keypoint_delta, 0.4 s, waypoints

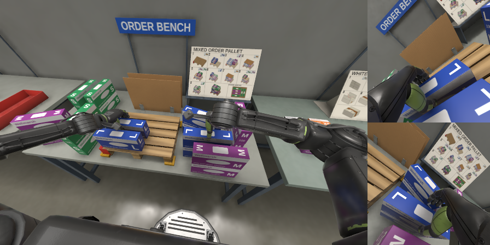R 112 431 350, 1 100 0, 13 0 99, 67, tips 15 6 124, 21 88 125, 4 88 125, -12 89 122, -27 91 109. L -319 490 449, 4 96 28, -15 28 -95, 48, tips 14 -16 124, 21 -79 125, 4 -80 125, -12 -81 122, -27 -77 109. Base. Camera 653, 0 73 68, 100 0 0

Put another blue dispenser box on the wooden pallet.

R500524499503501518498501483t500509500i500490500m500491500r500491500l500492501 L500502501498503494500499507t500504500i500495500m500496500r500496500l500495500 B500500500
